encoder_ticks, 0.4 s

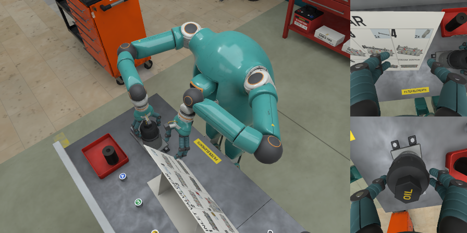R joints 94 39 -70 97 -88 92 -96, 440 -33 129, 0 0 -100, 99 -12 -1, 86, tips 0 -52 145, 12 51 147, -12 50 147. L joints 81 73 -43 129 -99 95 -22, 441 203 247, 47 -4 -88, -8 -100 0, 79, tips 0 49 145, 12 -47 147, -12 -48 146. Torso joints 479. Base. Camera 716 828 1202, -29 -59 -75, -83 55 -11
3117,2493,1255,3149,1046,3097,954,86,0,-52,145,12,51,147,-12,50,147,2969,2874,1557,3510,918,3130,1792,79,0,49,145,12,-47,147,-12,-48,146,479,0,0,2048

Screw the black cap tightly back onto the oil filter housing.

3117,2492,1254,3148,1045,3096,965,62,0,-38,145,12,39,147,-12,39,147,2969,2874,1557,3510,918,3130,1792,80,0,49,145,12,-48,147,-12,-48,146,479,0,0,2048
